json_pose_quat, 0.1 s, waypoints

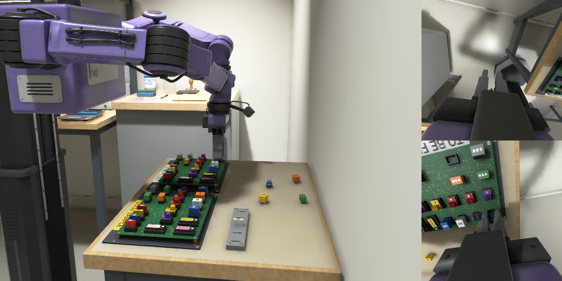R 424 94 40, -3 1 -100, 1 100 0, 14. L 402 365 128, 1 0 -100, 0 -100 0, 19. Base. Camera 560 -996 357, -14 96 -24, 99 14 -1
{"right": {"position": [0.424, 0.094, 0.040], "rotation": [0.013, -0.004, -1.000, -0.003], "gripper": 0.014}, "left": {"position": [0.402, 0.365, 0.128], "rotation": [0.001, -1.000, 0.002, -0.003], "gripper": 0.019}, "base": [0.000, 0.000, 0.000]}

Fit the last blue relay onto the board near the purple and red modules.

{"right": {"position": [0.424, 0.096, 0.038], "rotation": [0.009, -0.004, -1.000, -0.001], "gripper": 0.000}, "left": {"position": [0.403, 0.364, 0.128], "rotation": [0.000, -1.000, 0.002, -0.003]}}
